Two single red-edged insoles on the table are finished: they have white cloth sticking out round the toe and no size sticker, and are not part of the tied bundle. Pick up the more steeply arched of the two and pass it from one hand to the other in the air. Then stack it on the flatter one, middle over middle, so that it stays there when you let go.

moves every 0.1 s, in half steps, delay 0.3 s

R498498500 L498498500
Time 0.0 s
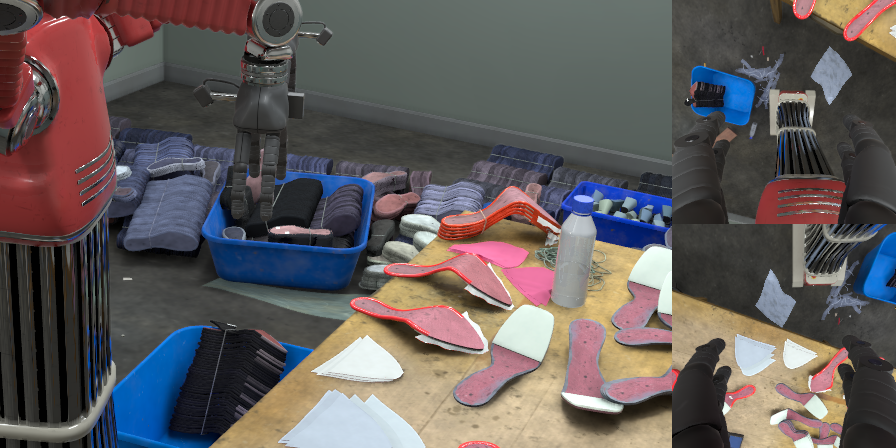C522 R484628604500600500508500600126t518426647i518574647m482574647r482426647e411556571 L484631709500600500492500400126t518574647i518426647m482426647r482574647e473584790

hold
R498496502502500500500
R498496502504498498500
R498496502508496496500e488502494
R496494504510496494500
R496492506514496494500e482504492
R498494508516494492500e480504490
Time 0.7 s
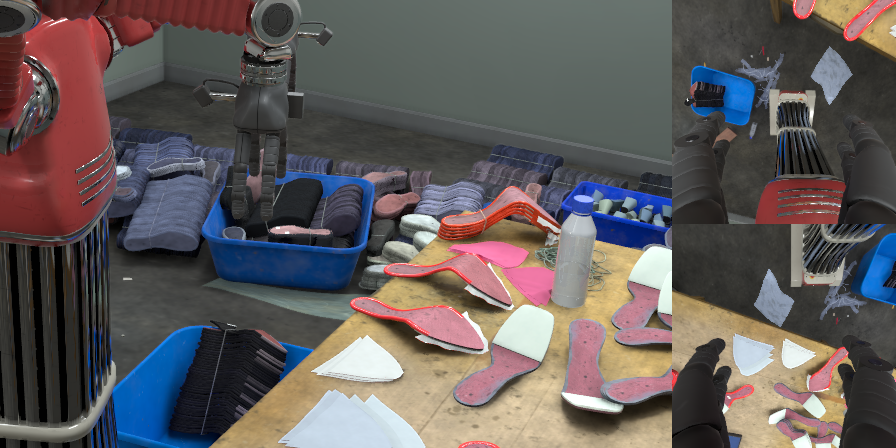C522 R484628605501600503506496600126t518426647i518574647m482574647r482426647e409557570 L484631709500600500492500400126t518574647i518426647m482426647r482574647e473584790

R498490510518494490500e476506486
R498488510522492488500e472510484
R500486512526490484500e468514482
R500484514526490482500e466516480
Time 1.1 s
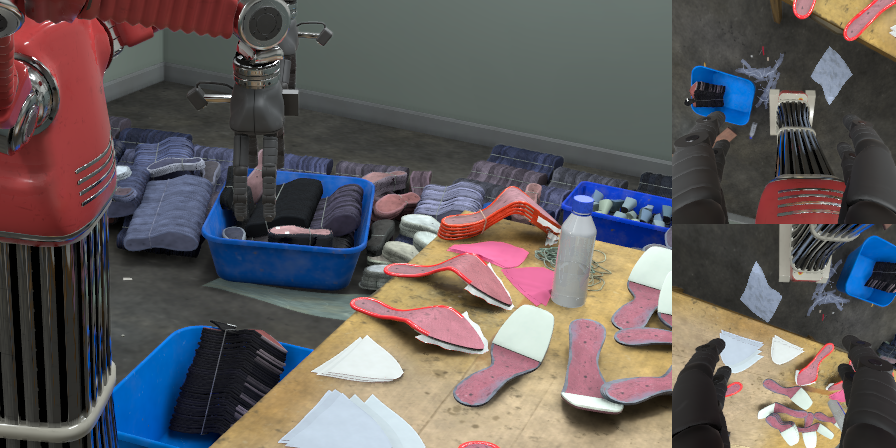C522 R484627607507599515502485599126t518426647i518574647m482574647r482426647e405558567 L484631709500600500492500400126t518574647i518426647m482426647r482574647e473584790

R502478514528492480500e464518480
R506474516530492476500e462522478
R508470514530492472500e462526476
R510466514532492468500e460532474
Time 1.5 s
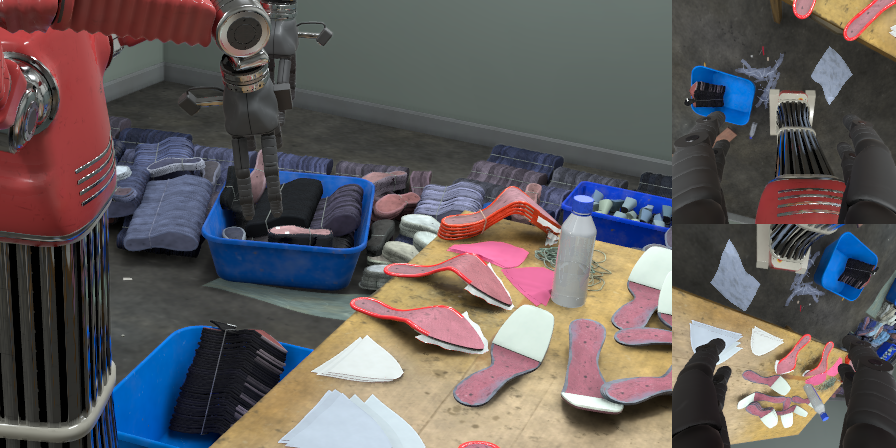C522 R485624610518592535492466594126t518426647i518574647m482574647r482426647e397561563 L484631709500600500492500400126t518574647i518426647m482426647r482574647e473584790

R512462512534494466500e462536476
R514456510532496464500e464538476
R516452508532500462500e464542474
R518448504531502458500e466548474
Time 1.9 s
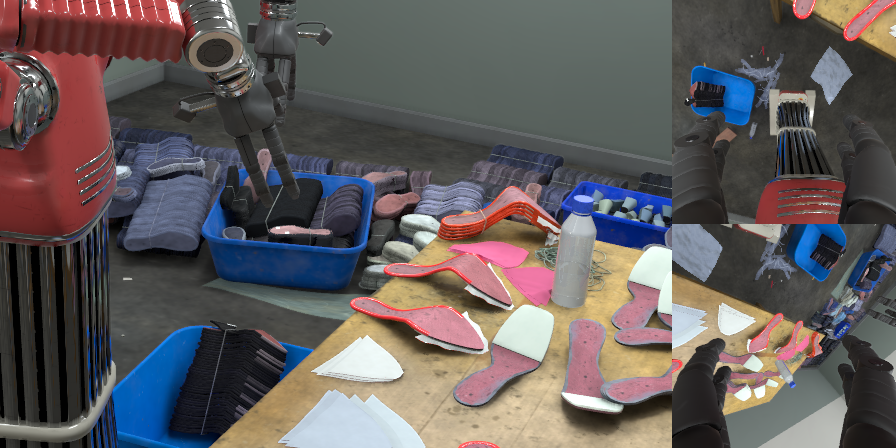C522 R488616614536574557476448582126t518426647i518574647m482574647r482426647e389568558 L484631709500600500492500400126t518574647i518426647m482426647r482574647e473584790

R518448496529504458500e472552476
R520446492529508458500e476556476
R522448488527512458500e480556478
R524450484526516460500e488558480
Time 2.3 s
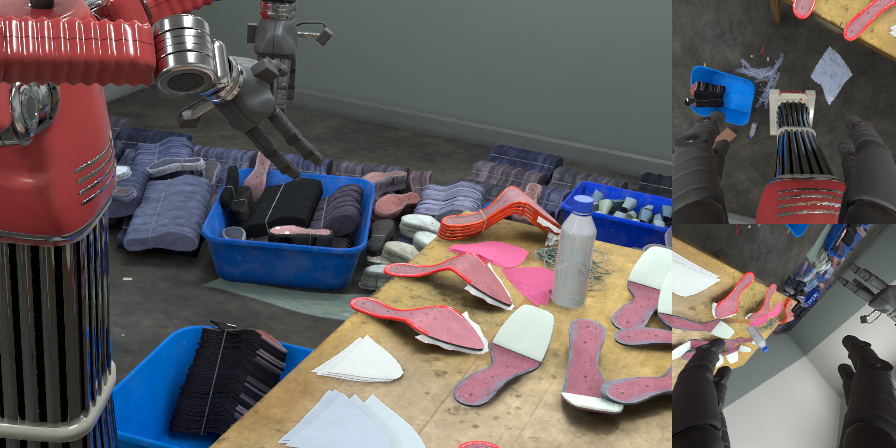C522 R494603615557540572457440568126t518426647i518574647m482574647r482426647e381578553 L484631709500600500492500400126t518574647i518426647m482426647r482574647e473584790

R524458480524518464500e494562480
R526464478522520468500e500568480
R526472478520524472500e506564484
R526484482516524478500e510562486
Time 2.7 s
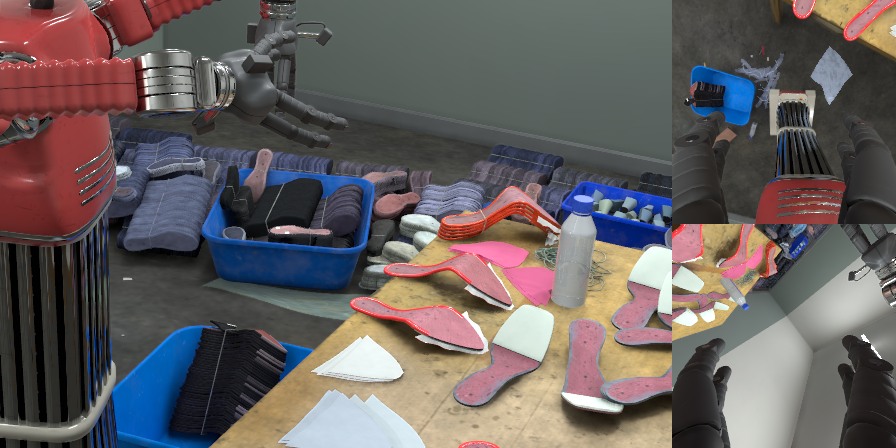C522 R499593611571511569448442563126t518426647i518574647m482574647r482426647e378591548 L484631710500600500492500400126t518574647i518426647m482426647r482574647e473584790

R528494488512524484500e520560488
R530504496508522490500e530558490
R532518506504520496500e536550492
R530526516500518502500e542544494
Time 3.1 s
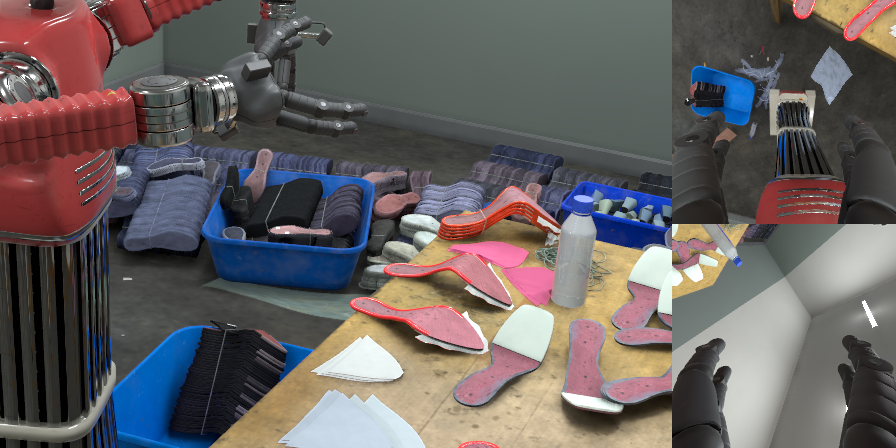C522 R506589607583490555450443565126t518426647i518574647m482574647r482426647e381604545 L484631710500600500492500400126t518574647i518426647m482426647r482574647e473584790

R528536528496516510500e548546497
R528546538490512516500e556540499 Le500500498
R529554548486508520500e564532503
R529564558484506528500e572526505
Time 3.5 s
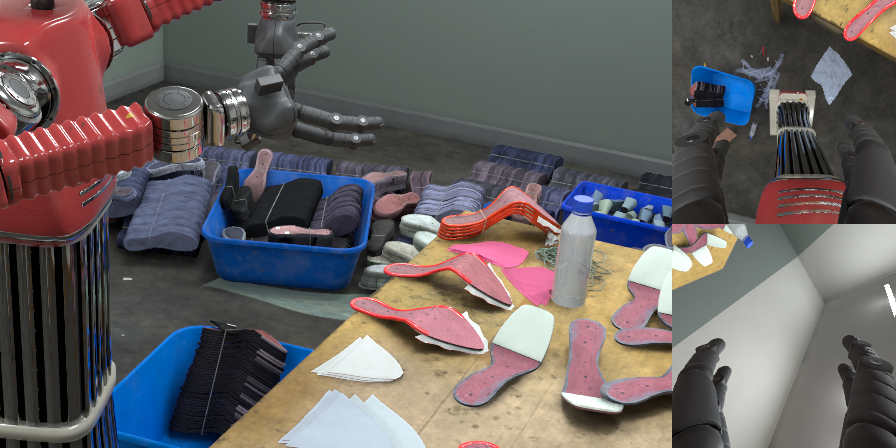C522 R513595609590491544460442571126t518426647i518574647m482574647r482426647e390615544 L484631709500600500492500400126t518574647i518426647m482426647r482574647e473584790

R523564558484504534500e572518509
R517560546486506536500e570514513
R512556538488506534500e568506517
R510554534490508536500e566504517
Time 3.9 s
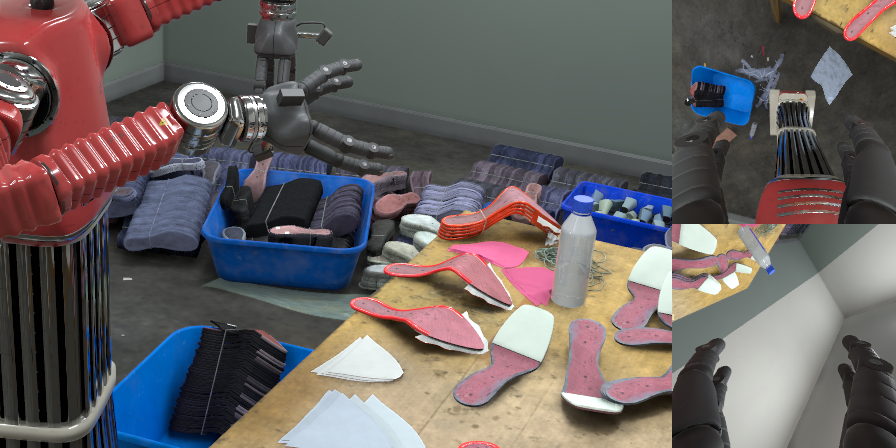C522 R519609621591513539475443578126t518426647i518574647m482574647r482426647e404620546 L484631710500600500492500400126t518574647i518426647m482426647r482574647e473584790

R506548528490510536500e564498521
R500544524490510536500e560496521
R496538520488510534500e556492521
R494534516488512532500
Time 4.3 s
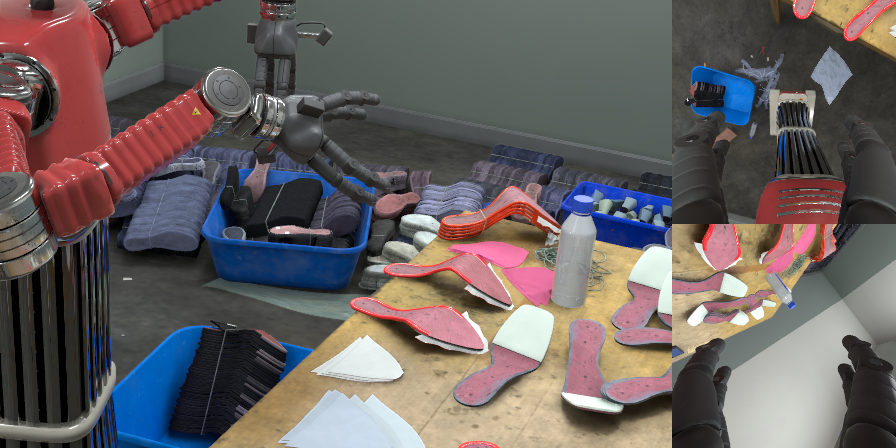C522 R521623628586540532494445584126t518426647i518574647m482574647r482426647e419621549 L484631709500600500492500400126t518574647i518426647m482426647r482574647e473584790

R490528514488512530500
R486526510486512528500
R484520508486512526500
R482516508486512524500
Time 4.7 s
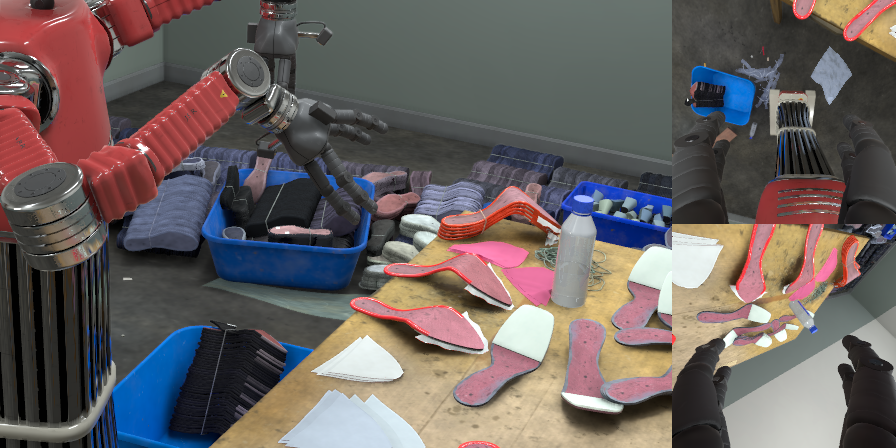C522 R520632631575562521514454587126t518426647i518574647m482574647r482426647e431619555 L484631710500600500492500400126t518574647i518426647m482426647r482574647e473584790

R482512506484512522500
R480506504484510518500
R478504502484508518500
R478502500484508516500
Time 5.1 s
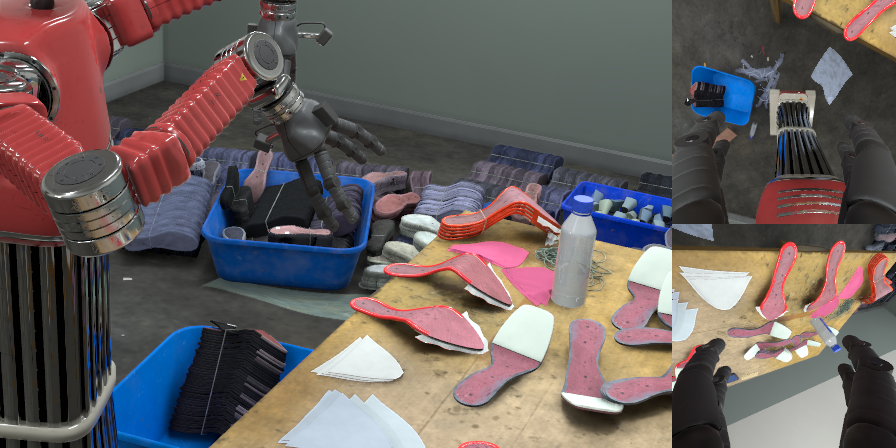C522 R516636632563577507530468590126t518426647i518574647m482574647r482426647e440617561 L484631710500600500492500400126t518574647i518426647m482426647r482574647e473584790

R480498500484508514500
R482496500486508512500
R482494500486506512500
R484494500488506510500
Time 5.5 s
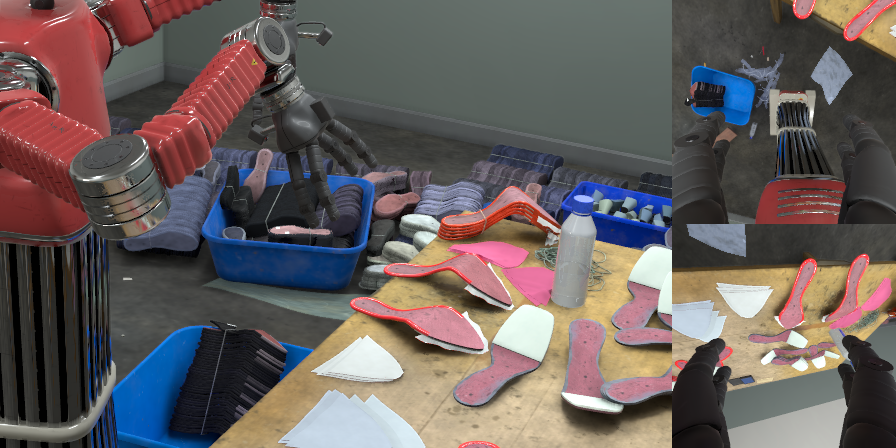C522 R511638632553584493538483591126t518426647i518574647m482574647r482426647e447613566 L484631709500600500492500400126t518574647i518426647m482426647r482574647e473584790

R486494498490506508500
R488494498492504506500
R490494500492502504500
R492494500494502504500
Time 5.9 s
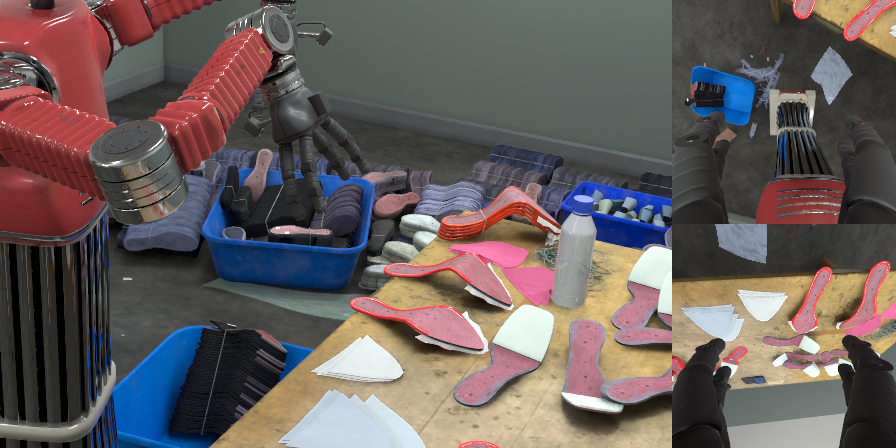C522 R508637632546587482544495590126t518426647i518574647m482574647r482426647e451610570 L484631710500600500492500400126t518574647i518426647m482426647r482574647e473584790

R494494500496502502500
R496496500
hold
hold
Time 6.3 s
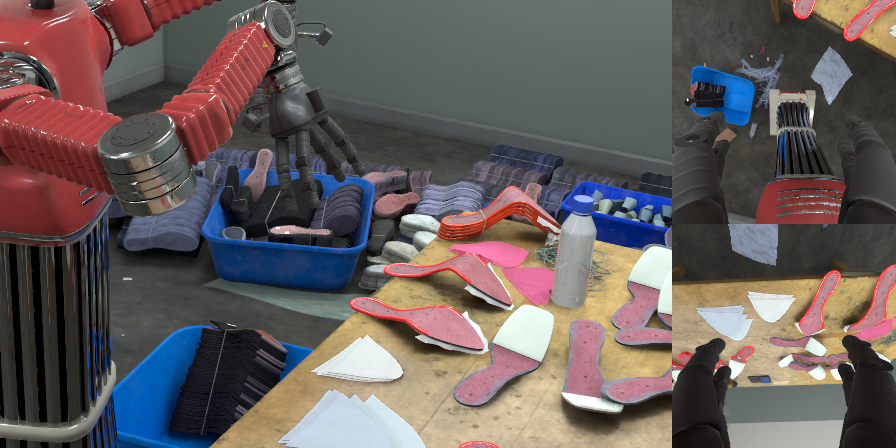C522 R507636632543588478545500589126t518426647i518574647m482574647r482426647e452609571 L484631710500600500492500400126t518574647i518426647m482426647r482574647e473584790

hold
hold
R496496500
R496494500
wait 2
L502504496496498498500t500499500i500501500m500501500r500499500
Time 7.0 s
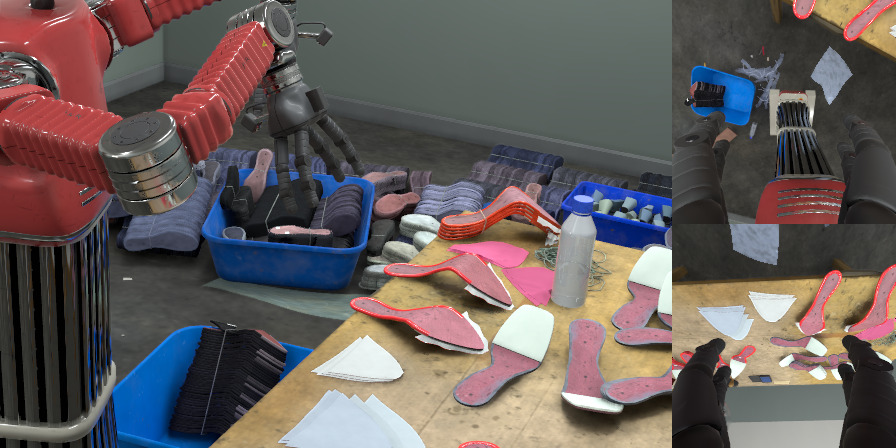C522 R506636632543587478545500589126t518426647i518574647m482574647r482426647e452609571 L484631709500600500492500400126t518574647i518426647m482426647r482574647e473584790

L506514488492494494500t500496500i500504500m500504500r500496500
L512530480484490492500t500492500i500508500m500508500r500492500
L518542474478488488500t500490500i500510500m500510500r500490500
L522550468474486486500t500490500i500510500m500510500r500489500
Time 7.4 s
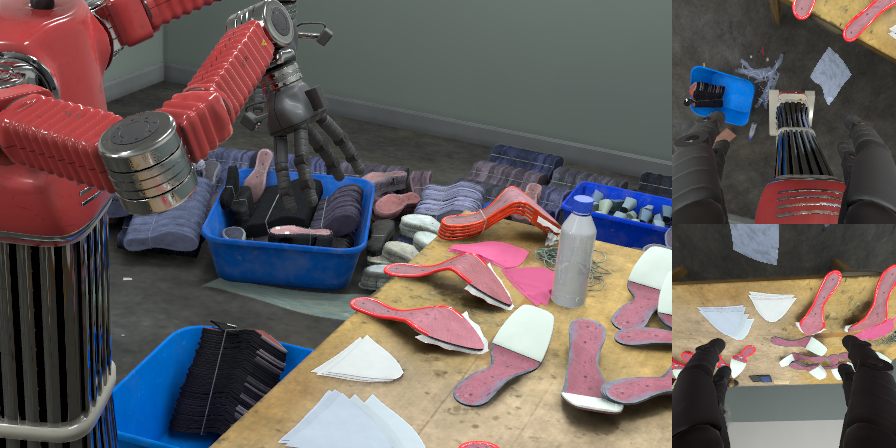C522 R506636632543587478545500589126t518426647i518574647m482574647r482426647e452609571 L485633708502600497494497400126t518573647i518428647m482428647r482573647e473585790

L524556464472484484500t500492500i500510500m500510500r500490500
L524558464472482482500t500494500i500511500m500511500r500489500
L524556466470482484500t500495500i500511500m500511500r500489500
L524550470470484484500t500494500i500511500m500511500r500489500
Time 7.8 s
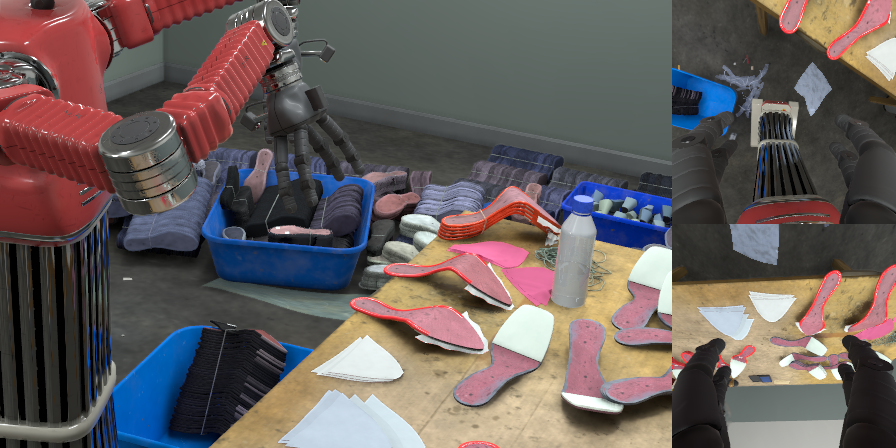C522 R506636632543587478545500589126t518426647i518574647m482574647r482426647e452609571 L489643702511598482503481402107t518562647i518438647m482438647r482561647e474594794

L526544474470484482500t500493500i500511500m500511500r500489500
L528540478470482482500t500492500i500511500m500511500r500489500e496544518
L528534482470482484500t500492500i500511500m500511500r500488500
L528534482470482484500t500492500i500511500m500511500r500489500
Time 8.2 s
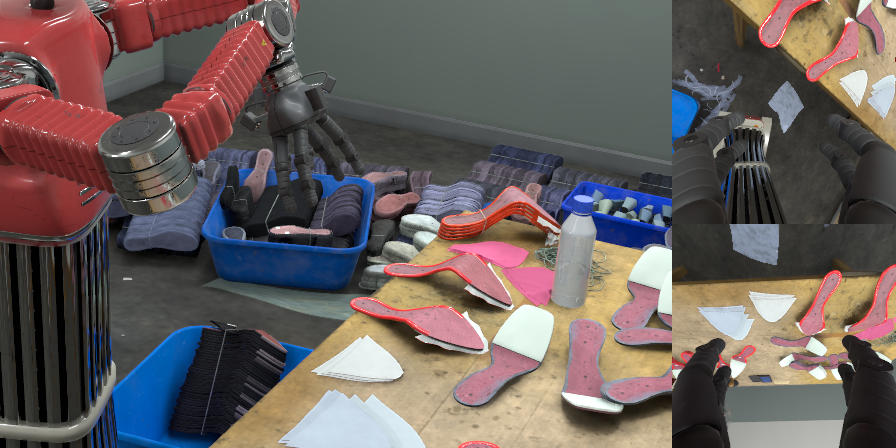C522 R506636632543587478545500589126t518426647i518574647m482574647r482426647e452609571 L496655694526589463511459409087t518554647i518451647m482451647r482549647e474604798

L528534482470484482500t500492500i500505500m500505500r500495500
L528532486472484482500t500491500i500505500m500505500r500496500
L526530490472482484500t500491500
L524524498470482482500t500495500
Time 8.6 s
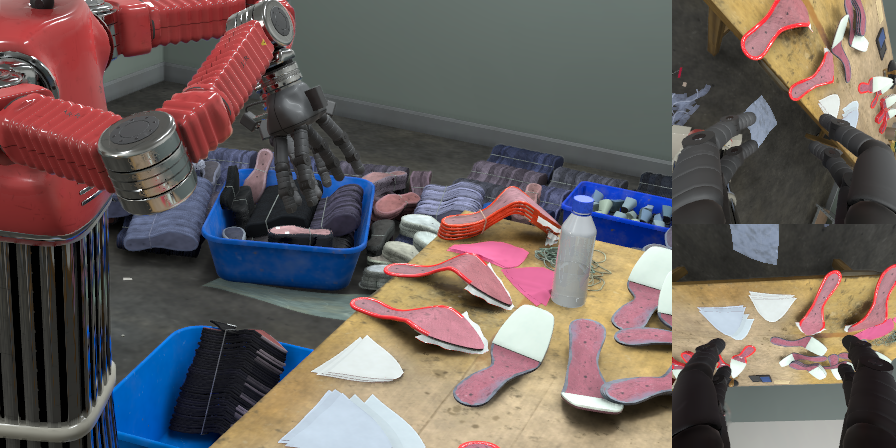C522 R506636632543587478545500589126t518426647i518574647m482574647r482426647e452609571 L504664688544573448517436425063t518543647i518465647m482465647r482535647e473616801

L522518504472484482500t500499500
L516510506480488488500t500496499i500506499m500506499r500493499
L508506504488492492500t500497500i500500499m500500499r500499500
L504502500492496494500i500499500m500499500
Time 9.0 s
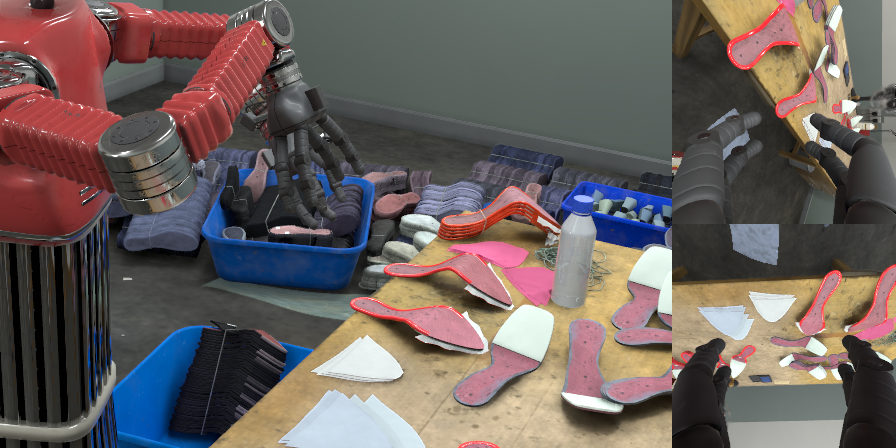C522 R506636631543587478545500589126t518426647i518574647m482574647r482426647e452609571 L509669687557557441517421441053t518535647i518467647m482467647r482534647e469632804

L504502498494498496500r500503500e488534502
L504502500494496496500e480556502
L504502500494496496500e474570498
L502498494492498496500e462592488
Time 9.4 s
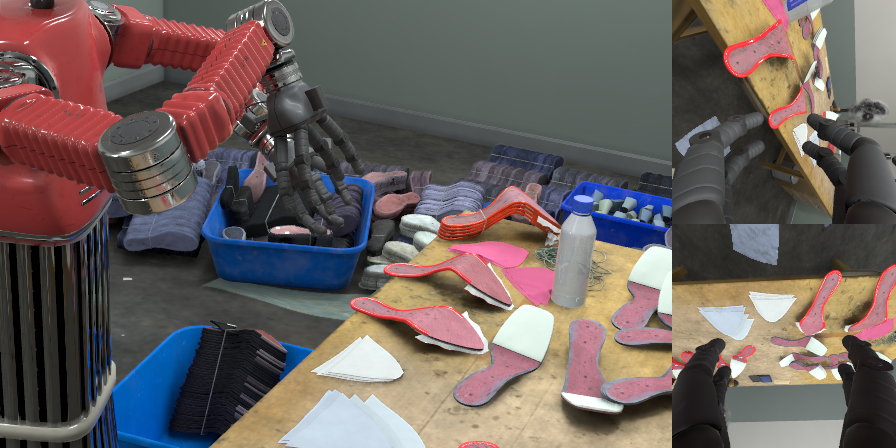C522 R506636631543587478545500589126t518426647i518574647m482574647r482426647e452609571 L511671687563548439516415449049t518533647i518468646m482468646r482532647e466639805

L502498496492498496500e446612481
L504502504494496494500e434620473
L504504502492494494500e421628455
L506504506492494494500e409626439
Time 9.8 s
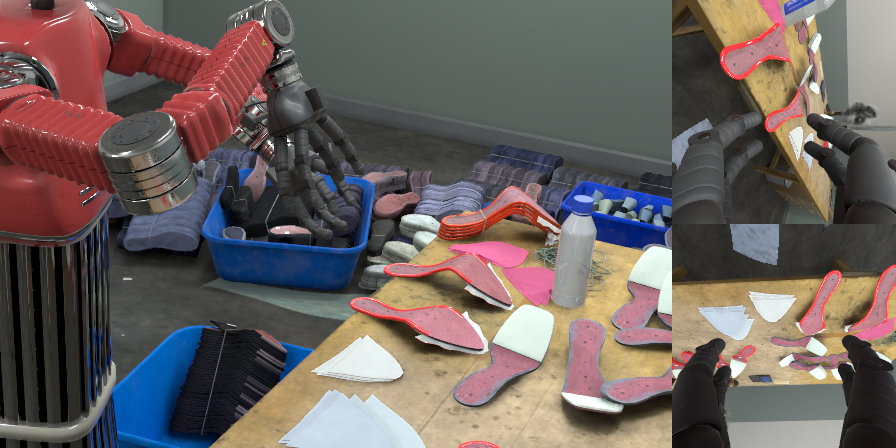C522 R506636632543587478545500589126t518426647i518574647m482574647r482426647e452609571 L512671687565544438515412454050t518533647i518467647m482467647r482533647e458659803

L508504506492494494500e405616425
L506506506492492494500e409596419
L506506506492492496500e415576419
L506504506492494496500e425558425
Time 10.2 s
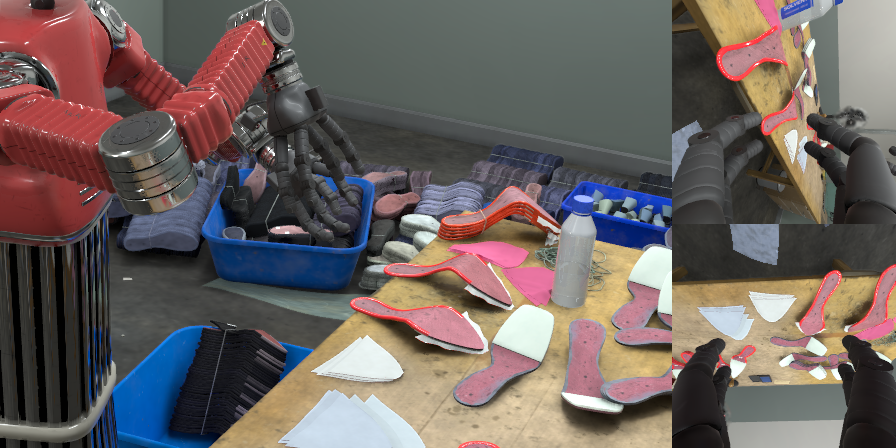C522 R506636631543587478545500589126t518426647i518574647m482574647r482426647e452609571 L514672688568538438513410459050t518533647i518467647m482467647r482533647e440685791

L506506506490492494500e425548427
L510512516482488488500e409544427
L512514526474484484500e399534437
L510516532470482484500e403524445
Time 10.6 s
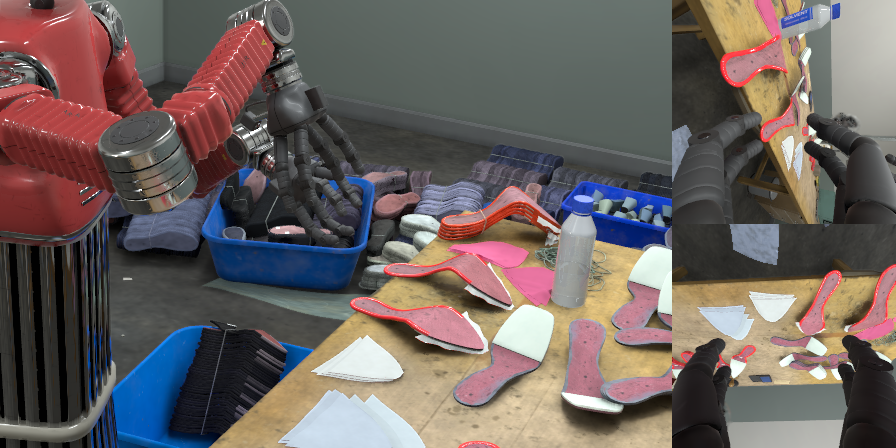C522 R506636632543587478545500589126t518426647i518574647m482574647r482426647e452609571 L516674689572532439512407466050t518533647i518467647m482467647r482533647e423699774

L510516534470482484500e413514447
L510518534472482484500e427508451
L512520532472482484500e446504463
L518534522476486486500e472502476
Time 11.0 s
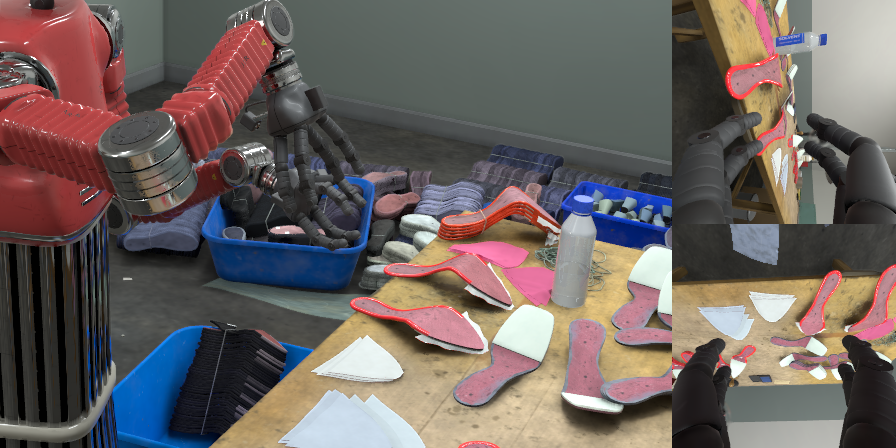C522 R506636632543587478545500589126t518426647i518574647m482574647r482426647e452609571 L519677695582512443505401486050t518533647i518467647m482467647r482533647e403704762

L524544510484490490500e496500492
L522538504492494494500e508500500
L514522498498498498500e510500502
L506510496
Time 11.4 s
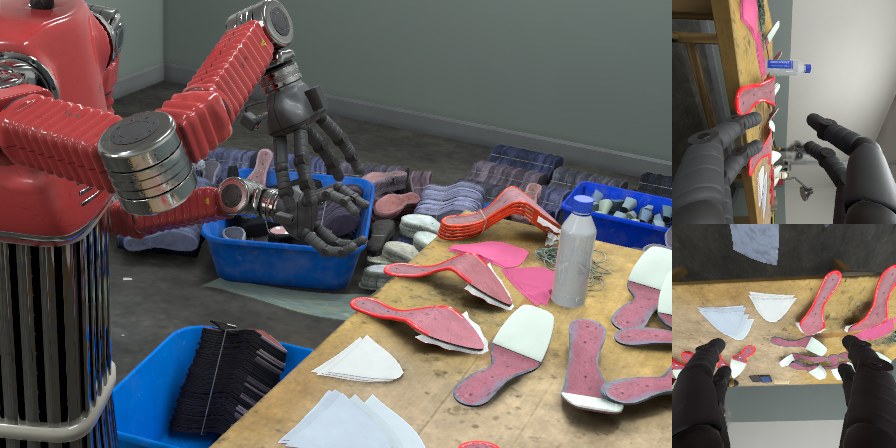C522 R506636632543587478545500589126t518426647i518574647m482574647r482426647e452609571 L523685701588492453494400506050t518533647i518467647m482467647r482533647e396705756

hold
L500500498
hold
hold
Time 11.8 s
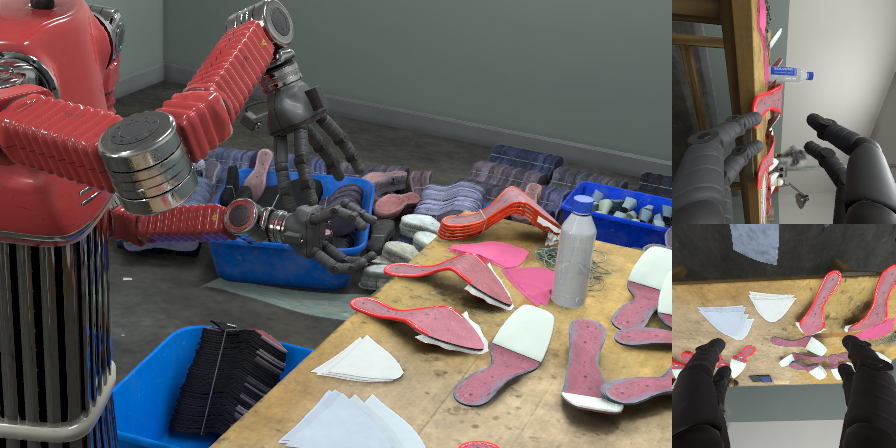C522 R506636632543587478545500589126t518426647i518574647m482574647r482426647e452609571 L526688701588491454493400507050t518533647i518467647m482467647r482533647e397705757

L500498500
hold
hold
hold
L498498500
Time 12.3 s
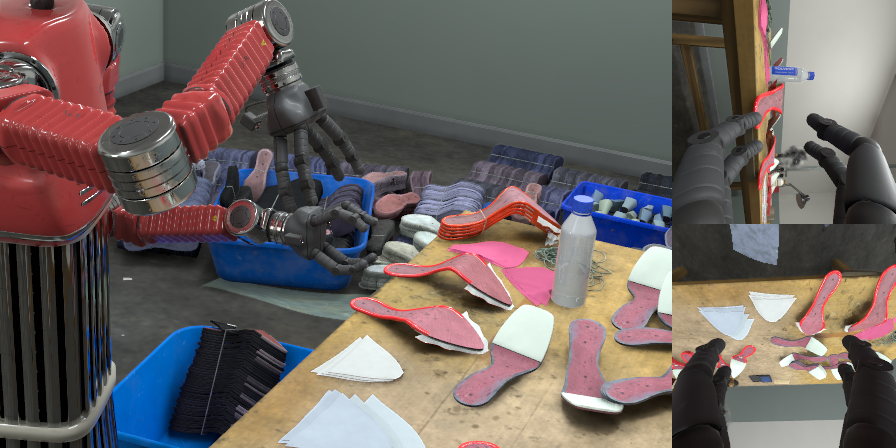C522 R506636632543587478545500589126t518426647i518574647m482574647r482426647e452609571 L526689701588491454494400507050t518533647i518467647m482467647r482533647e398705757

Lt500497500i500502500m500502500r500498500
L500504500t500494500i500506500m500506500r500495500
L504512498t500491500i500509500m500509500r500491500
L508522498t500489500i500511500m500511500r500489500
L510532496498498500500t500494500i500512500m500512500r500488500
L520536492t500494500i500505500m500505500r500495500
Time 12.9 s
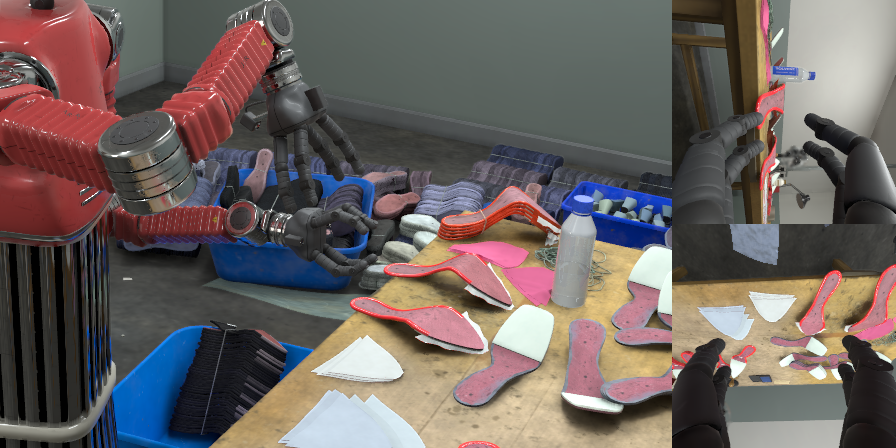C522 R506636632543587478545500589126t518426647i518574647m482574647r482426647e452609571 L527691700588491454494400507037t518526647i518473647m482473647r482527647e399705758

L528530488t500496500i500505500m500505500r500495500
L534514486t500496499i500504499m500504499r500496499
L532502484t500493498i500510497m500510497r500490497
L522494486t500499500i500501500m500501500r500499500
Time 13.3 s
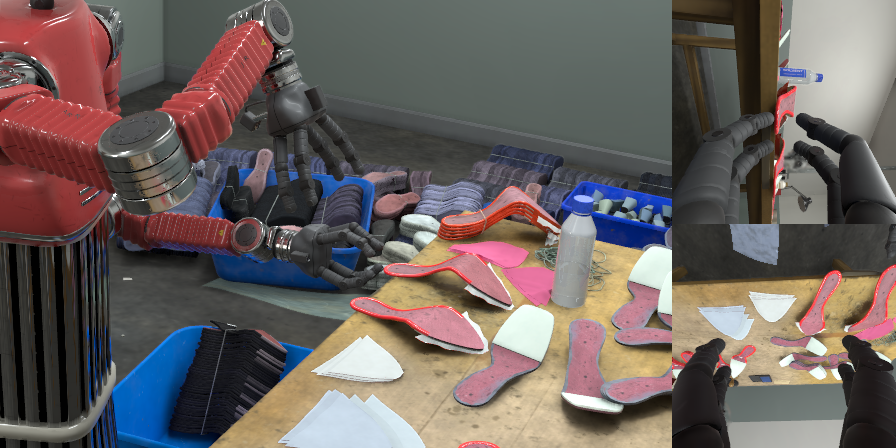C522 R506636632543587478545500589126t518426647i518574647m482574647r482426647e452609571 L531698699589491455493401508022t518519647i518481647m482481647r482520647e404704761

L512496492
L506496498t500503501
hold
hold
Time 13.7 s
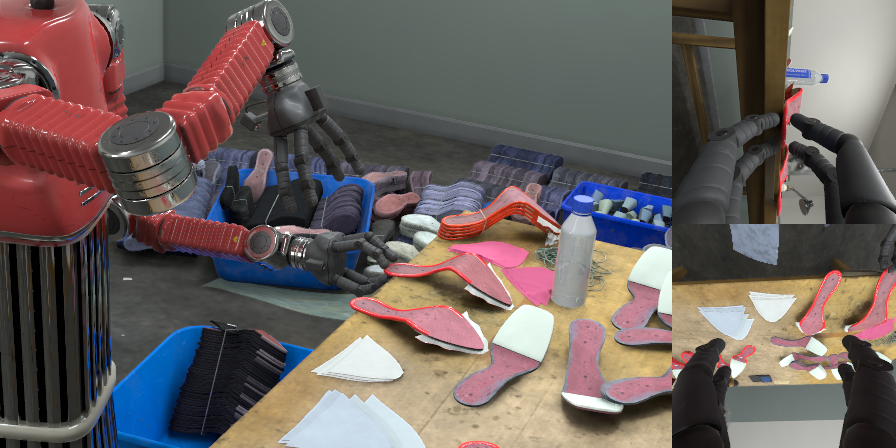C522 R506636631543587478545500589126t518426647i518574647m482574647r482426647e452609571 L536698696589491455493400508014t518515646i518485646m482485646r482515646e410704758

hold
hold
L498496500
L498494500
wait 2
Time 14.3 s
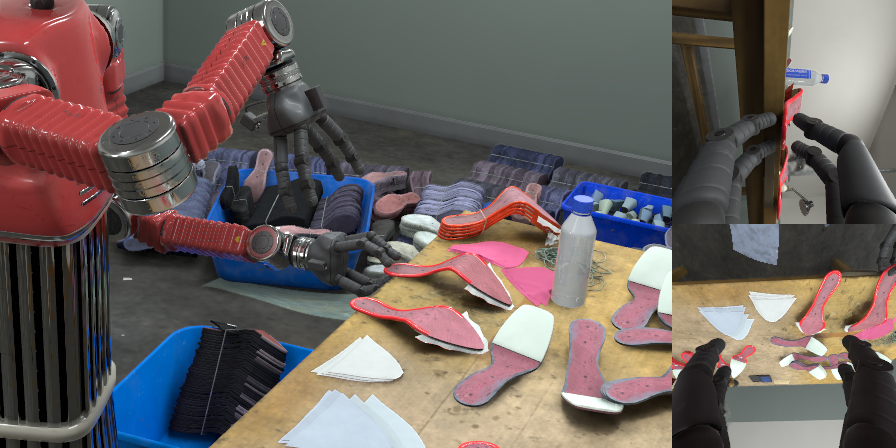C522 R506636632543587478545500589126t518426647i518574647m482574647r482426647e452609571 L537698696589491455494400508018t518517647i518483647m482483647r482517646e410704758

L498498500t500499500
Lt500496500i500504500m500504500r500497500
Lt500495500i500505500m500505500r500496500
Lt500495500i500505500m500505500r500495500
Lt500495500i500505500m500505500r500495500
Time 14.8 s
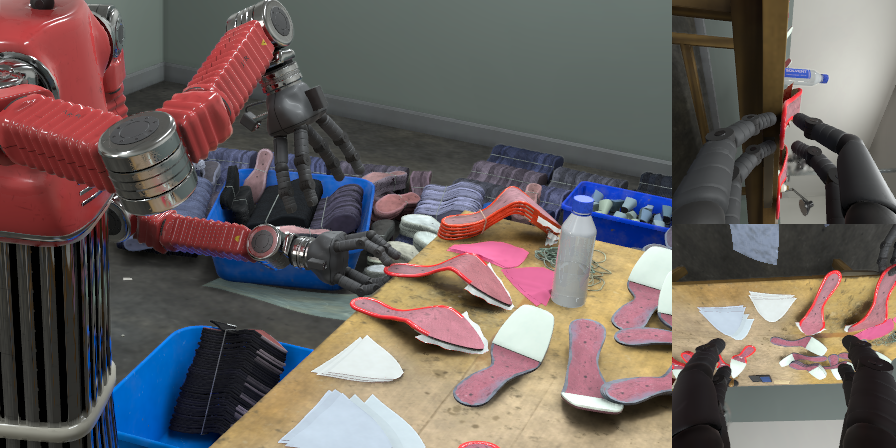C522 R506636632543587478545500589126t518426647i518574647m482574647r482426647e452609571 L536698696589491455494400508017t518517647i518483647m482483647r482517646e410704758

Lt500495500i500505500m500505500r500495500
Lt500495500i500505500m500505500r500495500
Lt500499500i500505500m500506500r500495500
Li500501500m500501500r500498500
